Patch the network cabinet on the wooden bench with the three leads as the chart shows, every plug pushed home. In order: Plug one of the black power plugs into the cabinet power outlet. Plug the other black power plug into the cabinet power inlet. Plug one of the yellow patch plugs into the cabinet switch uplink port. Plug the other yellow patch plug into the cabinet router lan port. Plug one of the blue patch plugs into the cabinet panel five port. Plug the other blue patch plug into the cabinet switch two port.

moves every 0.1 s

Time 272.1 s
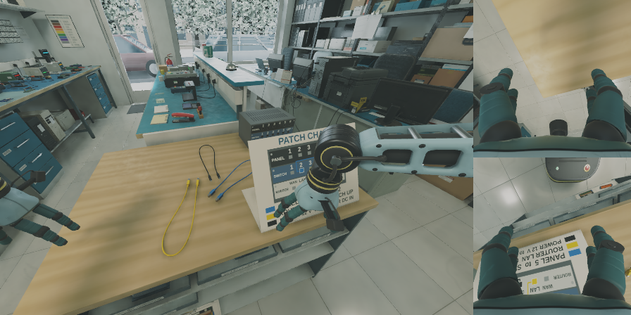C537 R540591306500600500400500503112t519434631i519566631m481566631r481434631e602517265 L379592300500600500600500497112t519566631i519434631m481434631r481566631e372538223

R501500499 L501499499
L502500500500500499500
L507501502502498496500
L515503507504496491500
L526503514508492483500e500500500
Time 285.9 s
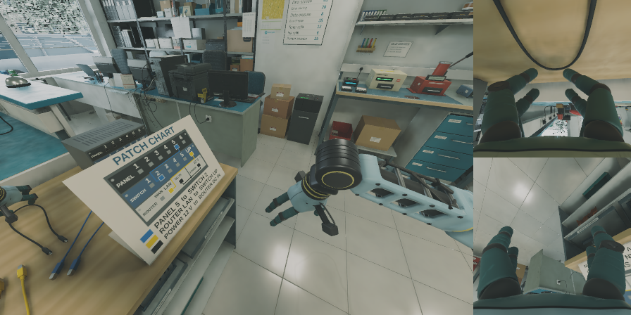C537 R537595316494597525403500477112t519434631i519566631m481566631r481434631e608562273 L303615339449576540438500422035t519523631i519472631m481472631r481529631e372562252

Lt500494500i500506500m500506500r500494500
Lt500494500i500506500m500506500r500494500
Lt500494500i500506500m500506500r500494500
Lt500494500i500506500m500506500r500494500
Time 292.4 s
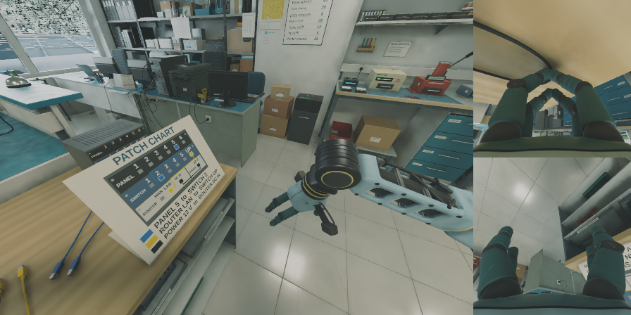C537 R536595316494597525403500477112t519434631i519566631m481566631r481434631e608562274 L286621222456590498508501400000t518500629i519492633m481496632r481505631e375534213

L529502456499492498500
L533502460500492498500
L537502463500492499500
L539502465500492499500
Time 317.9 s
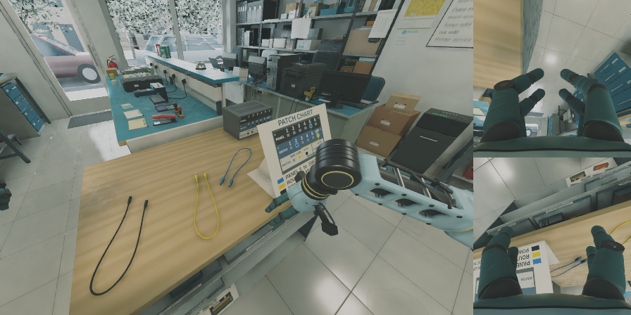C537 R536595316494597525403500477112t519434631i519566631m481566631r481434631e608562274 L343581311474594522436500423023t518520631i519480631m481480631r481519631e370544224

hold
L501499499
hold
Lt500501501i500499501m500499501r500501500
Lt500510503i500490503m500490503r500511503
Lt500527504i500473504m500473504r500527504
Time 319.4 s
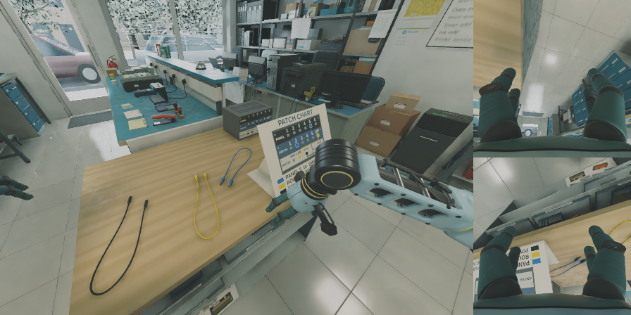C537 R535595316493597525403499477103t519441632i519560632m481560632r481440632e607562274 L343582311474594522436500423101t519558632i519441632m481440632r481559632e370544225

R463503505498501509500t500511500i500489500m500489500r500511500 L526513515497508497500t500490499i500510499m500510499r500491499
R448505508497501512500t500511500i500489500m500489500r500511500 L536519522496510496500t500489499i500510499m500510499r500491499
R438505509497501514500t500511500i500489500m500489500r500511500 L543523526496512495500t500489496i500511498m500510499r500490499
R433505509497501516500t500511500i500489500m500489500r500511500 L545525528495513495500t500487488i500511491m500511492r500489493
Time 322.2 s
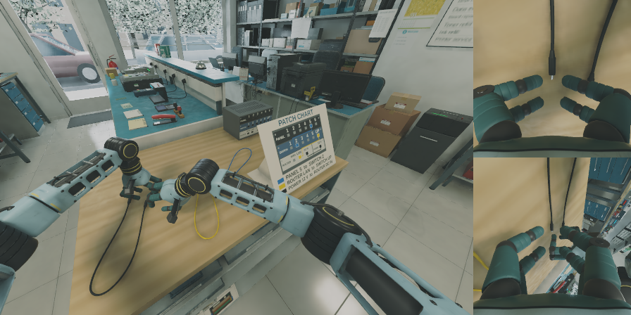C537 R437603331428567518431429484023t519480631i519519631m481519631r481481631e546581292 L409623352500600500403500477023t519520609i519481609m481480609r481520609e390572278

L501516499
L501512499
L501508499
hold
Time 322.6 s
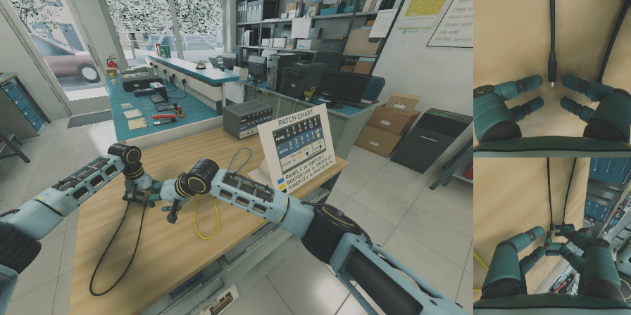C537 R437603331428567518431429484023t519480631i519519631m481519631r481481631e546581292 L409628352500600500403500477023t519520609i519481609m481480609r481520609e390573278

hold
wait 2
L501500499
L501501499
L501502499
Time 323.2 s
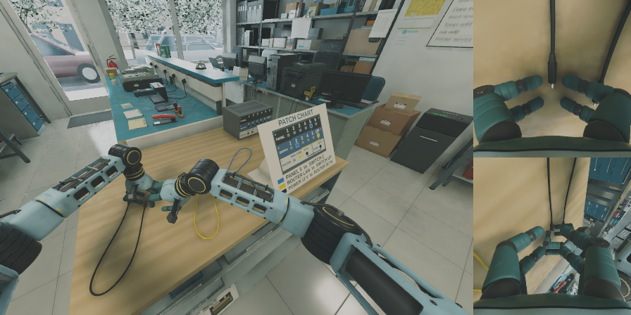C537 R437603331428567518431429484023t519480631i519519631m481519631r481481631e546581292 L409628352500600500403500477023t519520609i519481609m481480609r481520609e390574278

L501502499
L501503499
L501499499
hold
hold
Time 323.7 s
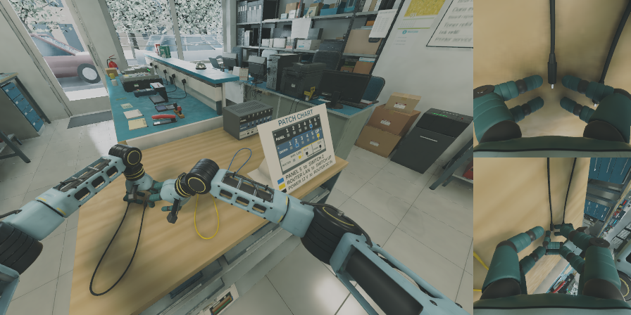C537 R436603331428567518431429484023t519480631i519519631m481519631r481481631e546581292 L409629353500600500403500478023t519519609i519481609m481480609r481520609e390574278

hold
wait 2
L501500499t500495500i500505500m500505500r500495500
hold
L501501498t500495500i500505500m500505500r500495500
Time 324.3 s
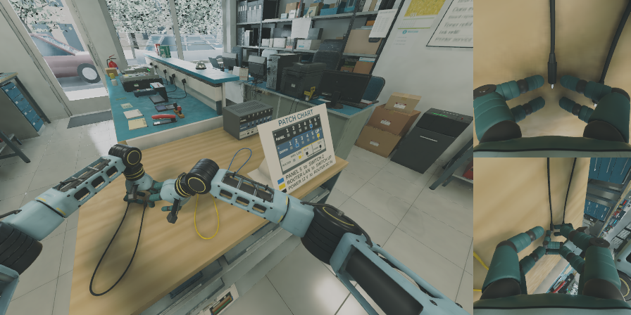C537 R437603331428567518431429484023t519480631i519519631m481519631r481481631e546581292 L409629352500600500403500477016t519516609i519483609m481483609r481517609e390574278

Lt500495500i500505500m500505500r500495500
Lt500495500i500505500m500505500r500495500
L501500499t500495500i500505500m500505500r500495500
Lt500497500i500503500m500505500r500495500
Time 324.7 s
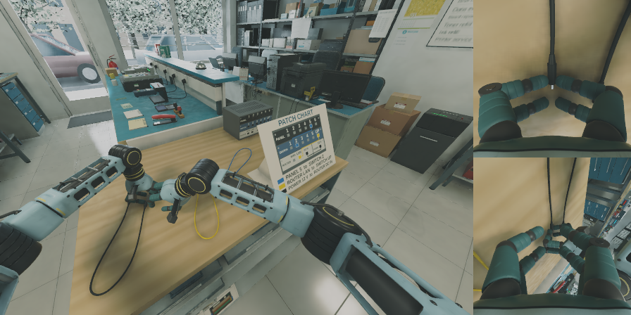C537 R437603331428567518431429484023t519480631i519519631m481519631r481481631e546581292 L409629352500600500403500477007t519511609i519488609m481489609r481511609e390574278

Lt500501500i500499500m500505500r500495500
Lm500505500r500495500
Lt500499500i500501500m500503500r500497500
Lt500497499i500503498m500501498r500499498
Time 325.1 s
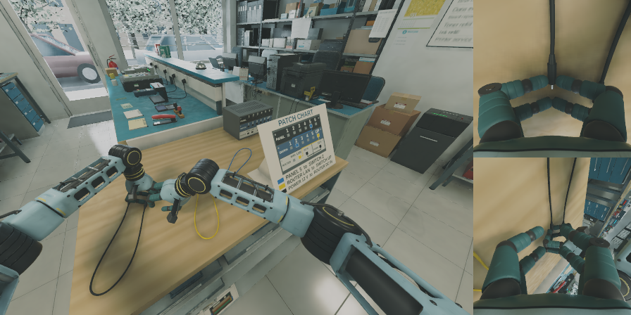C537 R436603331428567518431429484023t519480631i519519631m481519631r481481631e546581292 L409629352500600500403500478008t519512609i519488609m481493609r481507609e390574278

Lt500496498i500506497m500503497r500497497
Lt500496497i500507496m500504496r500496496
Lt500496498
hold
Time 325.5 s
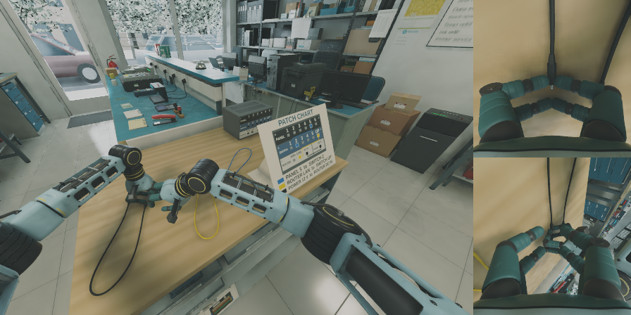C537 R436603331428567518431429484023t519480631i519519631m481519631r481481631e546581292 L409629352500600500403500477005t519510608i519489609m481494608r481506608e390574278

L501498499
R500500498 L501495499
R498501497 L502490498501500497500
R496502496 L503485496502500493500
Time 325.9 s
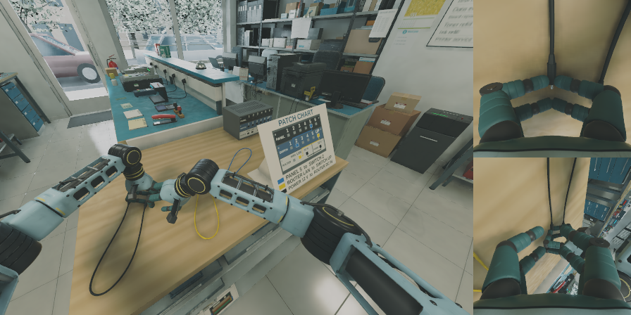C537 R436603331428567518431429484023t519480631i519519631m481519631r481481631e546581291 L409628352501600500403501477005t519510609i519489609m481494607r481506607e390574277

R494503494 L505484493503500488500
R493503494 L507486491504500483500
R493504493 L509488490505500480500
R493504494 L510489490506500478500
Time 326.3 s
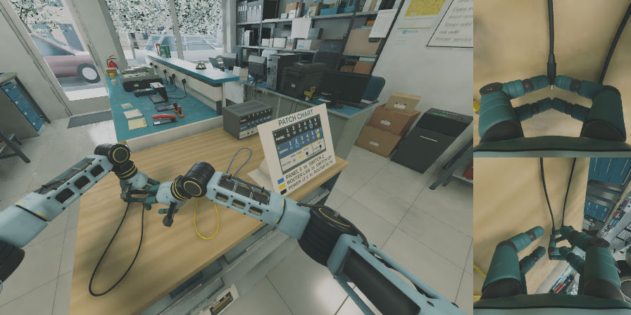C537 R434604329428567518431429484023t519480631i519519631m481519631r481481631e544581291 L412623350517598504404518478005t519510609i519489609m481494607r481506607e386573273

R493504494 L510490490506500478500
R493504494 L510490490506500478500
R493503493 L510490489505500477500
R493503493 L510490489505500477500
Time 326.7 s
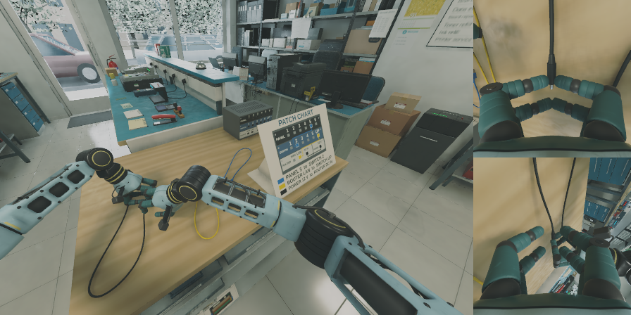C537 R431606328428567518431429484023t519480631i519519631m481519631r481481631e542582290 L415620347541591511412542480005t519510609i519489609m481494607r481506607e381574265

R493504494 L510490489506500477500
R493504494 L509491490506500478500
R494504495 L508492491505500481500
R496502495 L507494493504500485500
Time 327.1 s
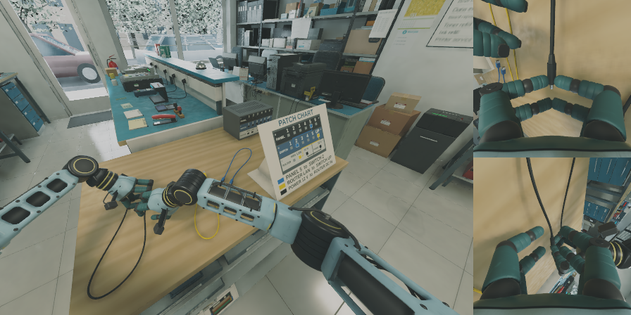C537 R428607326428567518431429484023t519480631i519519631m481519631r481481631e540582290 L419617344562577516425564483005t519510609i519489609m481494607r481506607e378574259

R498501496 L505495495503500490500
hold
hold
L501499499500500499500
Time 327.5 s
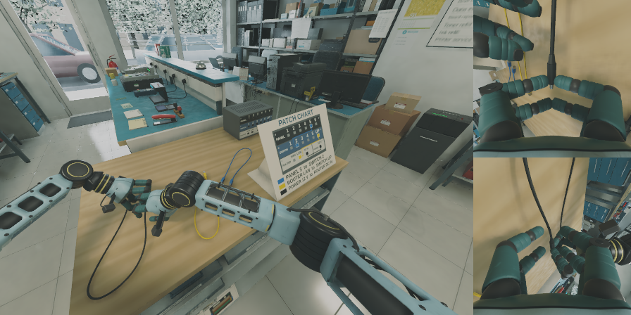C537 R428608325428567518431429484023t519480631i519519631m481519631r481481631e539582290 L420616343568571518431570485005t519510609i519489609m481494607r481506607e377574257

hold
hold
R498502500501500500500
R496505501502499500500
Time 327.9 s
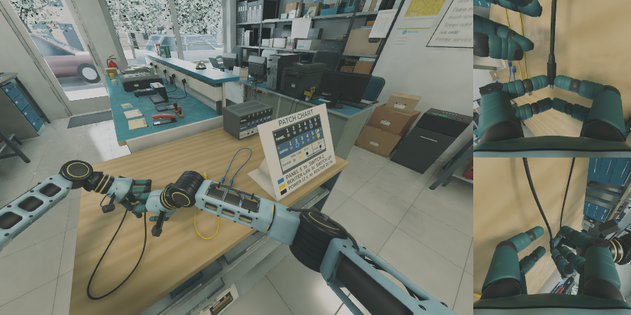C537 R428608325428567518431429484023t519480631i519519631m481519631r481481631e539582289 L420616343568571518431571485005t519510609i519489609m481494607r481506607e377575257

R493509502504499500500
R490511502505498500500
R489511502
R490510502
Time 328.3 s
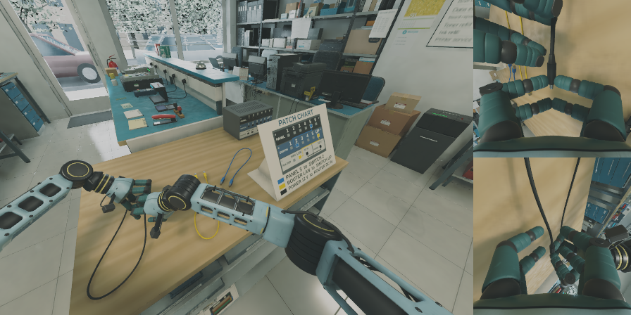C537 R424612327427566519431430479023t519480631i519519631m481519631r481481631e536582288 L420616343568571518431571485005t519510609i519489609m481494607r481506607e377575257

R492508501501500500500
R494506501
hold
hold
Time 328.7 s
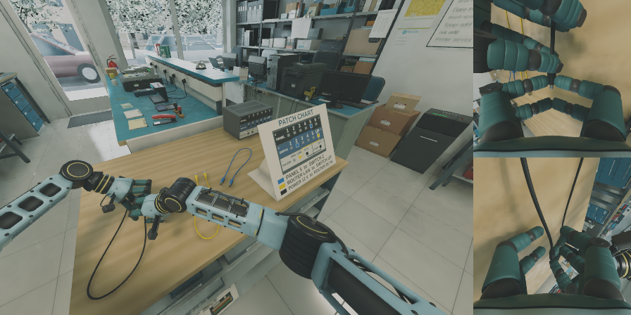C537 R422614327427566520431431479023t519480631i519519631m481519631r481481631e533582287 L420616343568571518431571485005t519510609i519489609m481494607r481506607e377575257

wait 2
Rt500504500i500496500m500496500r500504500
hold
Rt500504500i500496500m500496500r500504500
Rt500504500i500496500m500496500r500504500
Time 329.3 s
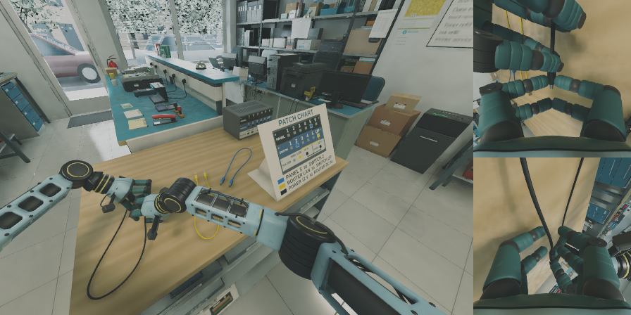C537 R421614327427566520431431479015t519484631i519516631m481516631r481485631e533582287 L420616343568571518431571485005t519510609i519489609m481494607r481506607e377575257

Rt500504500i500496500m500496500r500504500
Rt500504500i500496500m500496500r500504500
Rt500504500i500496500m500496500r500504500
Rt500504500i500496500m500496500r500504500
Rt500504500i500496500m500496500r500505500
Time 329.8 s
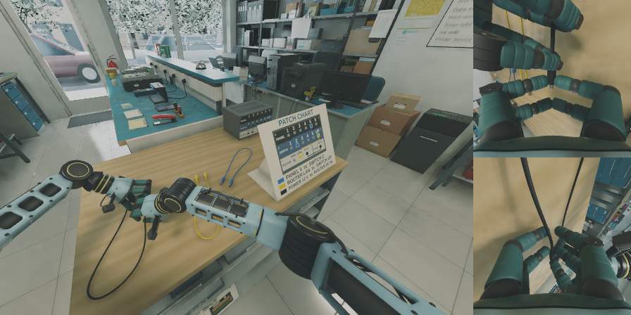C537 R421614327427566520431431479005t519490631i519511631m481511631r481489631e533582287 L420616343568571518431571485005t519510609i519489609m481494607r481506607e377575257

Rt500504500i500496500m500501500r500499500
Rt500504501i500496501m500501500r500499500
Rt500504500i500496500
Rt500507496i500489494m500486494r500515494
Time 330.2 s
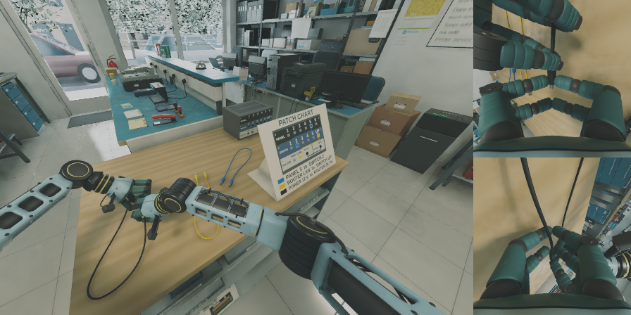C537 R422614327427566520431431479000t519494632i519508632m481512631r481488631e533582287 L420616343568571518431571485005t519510609i519489609m481494607r481506607e377575257

Rt500519488i500471481m500468482r500533481
Rt500528479i500459464m500456465r500544465
Rt500530477i500457460m500455460r500545459
hold
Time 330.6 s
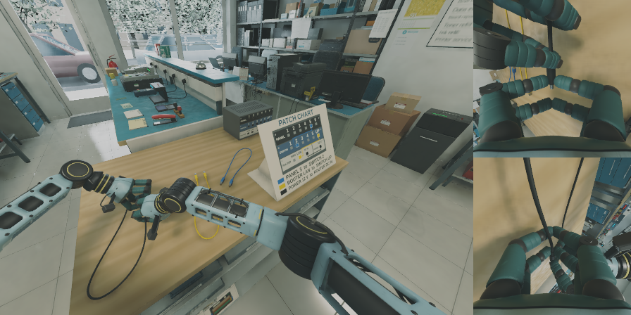C537 R421614327427566520431431479000t519497629i519505630m481508630r481492630e533582287 L420616343568571518431571484005t519510609i519489609m481494607r481506607e377575257

Ri500458459m500456460
Rr500544459
hold
Rm500463465r500538464 Lt500498498i500504497m500502498r500498498
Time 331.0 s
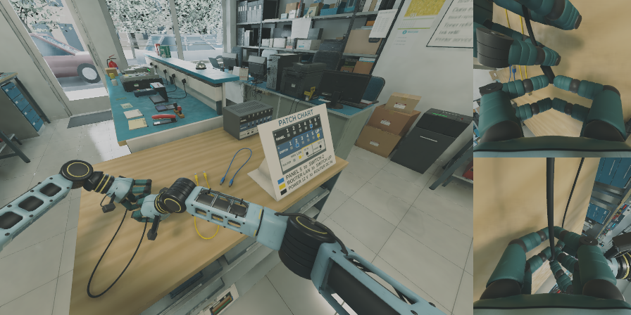C537 R421614327427566520431431479000t519497629i519505630m481503628r481496629e533582287 L420616343568571518431571484004t519509608i519489609m481494607r481506607e377575257

Rr500541461 Lt500499500i500502499m500501500r500499500
Lt500502500i500499500m500499500r500501500
Rm500462464r500542460 Lt500504500i500497500m500497500r500503500
Lt500506500i500494500m500495500r500505500
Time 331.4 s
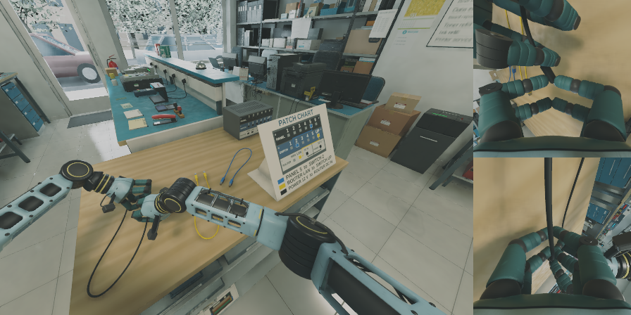C537 R422614327427566520431431479000t519497629i519505630m481501627r481496630e533582287 L420616343568571518431571484007t519511608i519488609m481493608r481507608e377575257

Rt500528479m500465466r500540460 Lt500509500i500490499m500489500r500511500
Rt500523483i500463468m500471475r500536468 Li500492500m500490501r500510501
Rt500518488i500470476m500478482r500530476 Lm500492501r500508501
Rt500513492i500476484m500484489r500524483 Li500501500
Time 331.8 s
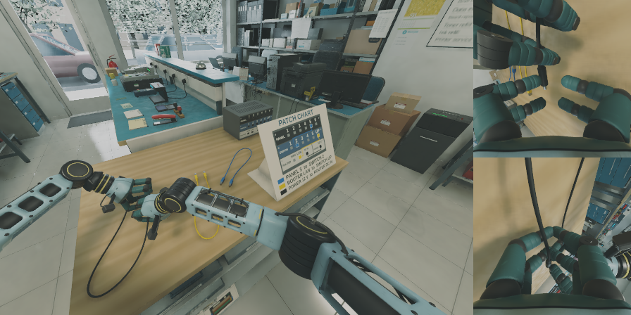C537 R422614327427566520431431479000t519496629i519505630m481500626r481493631e533582287 L420616343568571518431571485024t519519609i519479609m481483609r481517609e377575257

Rt500523484i500464470m500473477r500537469 Li500502500
Rt500528478i500459460m500466468r500543458
Rt500529478
Rt500528479 Lr500501500
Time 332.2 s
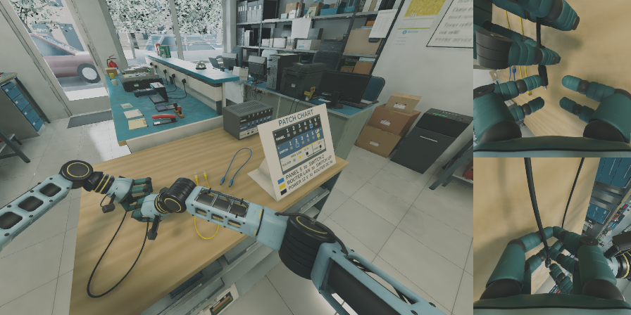C537 R421614327427566520431431479000t519497628i519505630m481499626r481493631e533582287 L420616343568571518431571485023t519520609i519481609m481481609r481519609e377575257

Rm500467469r500544458 L500498499
Rt500528479i500458460m500466469 L498497499
L492491499
L486486500500500501500
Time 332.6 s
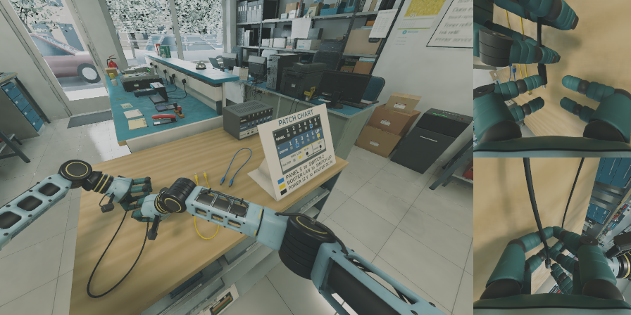C537 R421614327427566520431431479000t519497628i519505630m481499626r481493631e533582287 L419615343568571518431571485023t519520609i519481609m481481609r481520609e377574257

L480485503498499505500
L477488506497499510500
L477495509496499515500
L478501510495499519500
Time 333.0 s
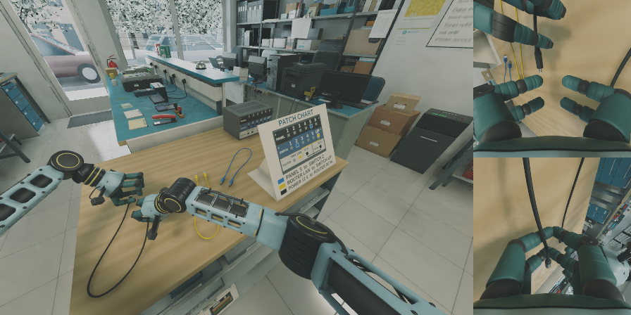C537 R422614327427566520431431479000t519497628i519505630m481499626r481493631e533582287 L411611345562577516425564482023t519520609i519481609m481481609r481520609e378572260

L480505511494498521500
L480506512494498523500
L480507513494498523500
L480508513494498523500
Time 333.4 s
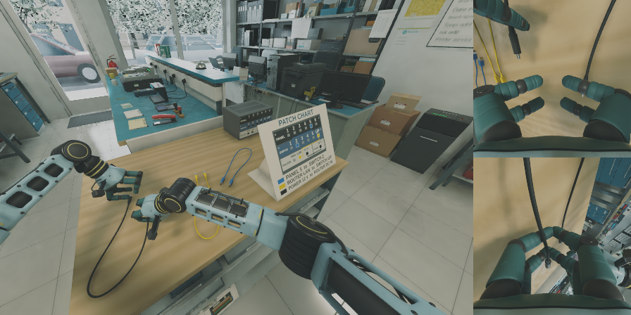C537 R421614327427566520431431479000t519497628i519505630m481499626r481493631e533582287 L404614349542590511413543477023t519520609i519481609m481481609r481520609e381572267

L479508512494498523500
L480507512494498523500
L480507512494498523500
L482507511494499522500
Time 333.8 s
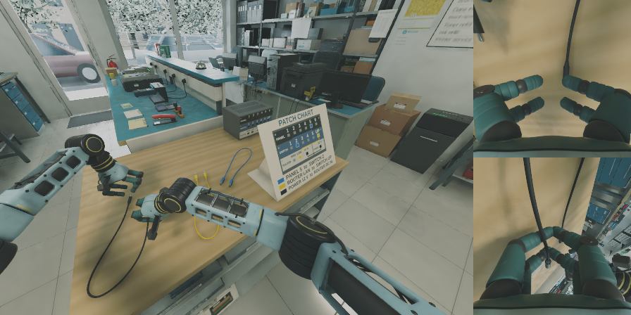C537 R421614327427566520431431479000t519497628i519505630m481499626r481493631e533582287 L397617353521598506406522474022t519520609i519481609m481481609r481520609e386570274

L486505509495499518500
L490503506497499513500
L495501503498499508500
hold
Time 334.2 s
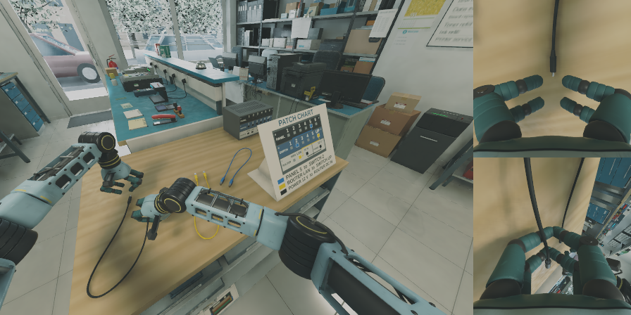C537 R421614327427566520431431479000t519497628i519505630m481499626r481493631e532582287 L391619356502600500404502471022t519520609i519481609m481481609r481520609e390569279

L500500499500500502500
hold
L501499499
hold
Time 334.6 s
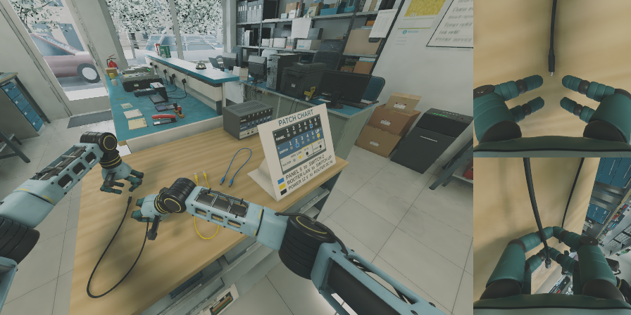C537 R421614327427566520431431479000t519497628i519505630m481499626r481493631e533582287 L391619357500600500404500471022t519520609i519481609m481481609r481520609e391569280

hold
hold
L502500499
hold
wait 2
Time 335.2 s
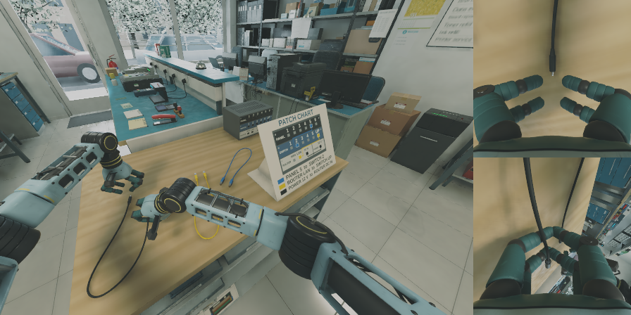C537 R421614327427566520431431479000t519497628i519505630m481499626r481493631e533582287 L391619357500600500404500471022t519520609i519481609m481481609r481520609e391569280

hold
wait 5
R504501500502501496500
R508503502503502492500
R513505504505503486500
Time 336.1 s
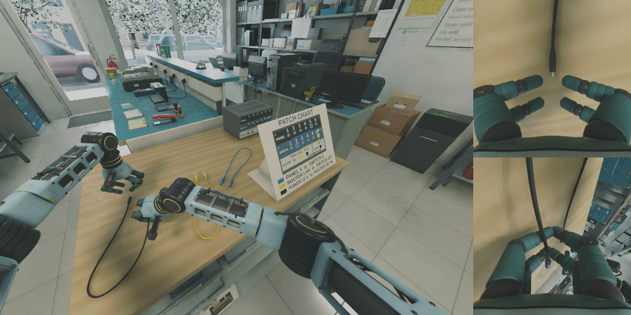C537 R422615328430568521429433479000t519497628i519505630m481499626r481493631e532582287 L391619357500600500404500471022t519520609i519481609m481481609r481520609e391569280

R516506506507504482500
R519508507508505479500
R519508508508505478500
R517507507507505480500
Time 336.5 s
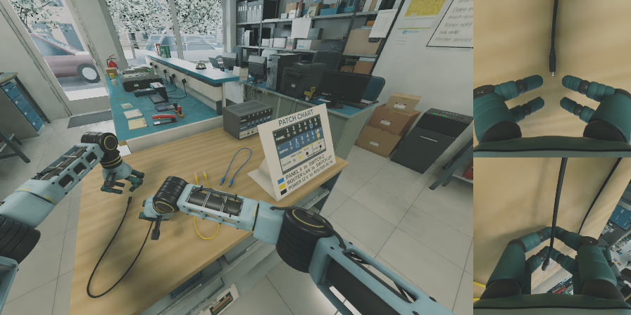C537 R428618330447579530415452478000t519497628i519505630m481499626r481493631e530577288 L391619357500600500404500471022t519520609i519481609m481481609r481520609e391569280

R513505505506504484500
R509502502
hold
hold
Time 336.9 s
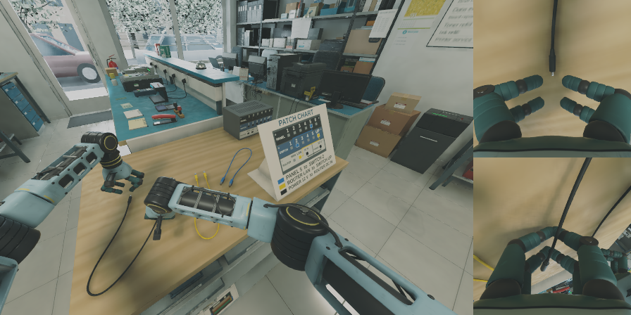C537 R432619332460584536409465479000t519497628i519505630m481499626r481493631e527574288 L391619357500600500404500471022t519520609i519481609m481481609r481520609e391569280

hold
hold
hold
hold
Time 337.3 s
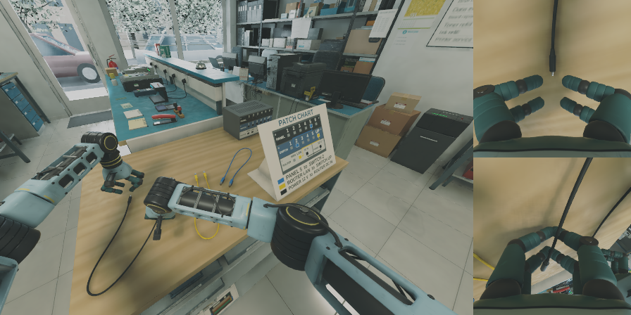C537 R432619332460584536409466479000t519497628i519505630m481499626r481493631e527574288 L391619357500600500404500471022t519520609i519481609m481481609r481520609e391569280

Rt500524484i500462468m500471476r500540466
Rt500506495i500483488m500491494r500520486
Rt500486502i500510500m500516504r500493498
Rt500480503i500519502m500524506r500484500
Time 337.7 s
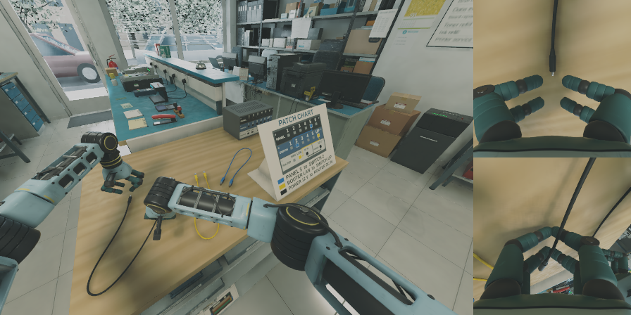C537 R432619332460584536409466479000t519491629i519507629m481505627r481490630e527574288 L391619357500600500404500471022t519520609i519481609m481481609r481520609e391569280

Ri500519502m500523505
Rm500515503
hold
Rt500496500
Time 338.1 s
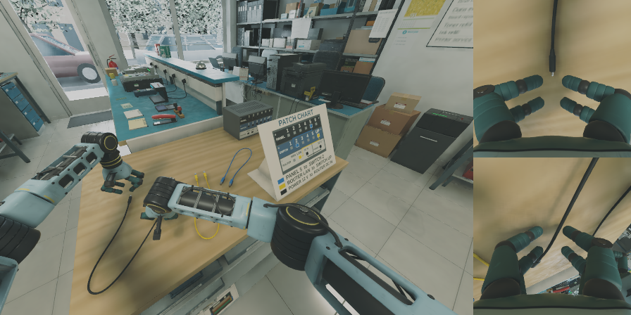C537 R432619332460584536409466479029t519479631i519524631m481523631r481477631e527574288 L391619357500600500404500471022t519520609i519481609m481481609r481520609e391569280

Rt500495500
hold
Rt500495501
Rt500495501
hold
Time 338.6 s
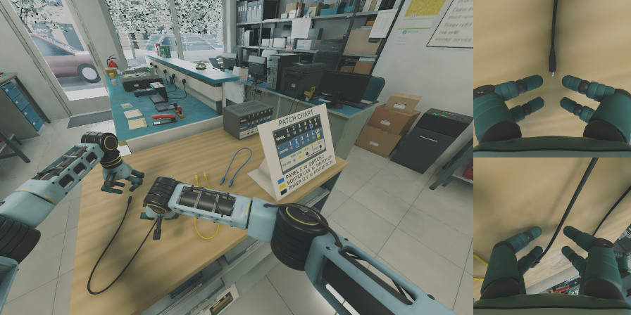C537 R432619332460584536409466479031t518477630i519524631m481524631r481476631e527574288 L391619357500600500404500471022t519520609i519481609m481481609r481520609e391569280

Rt500495501
R502498499t500494502
R503494498
R505485497
R508476496499500501500
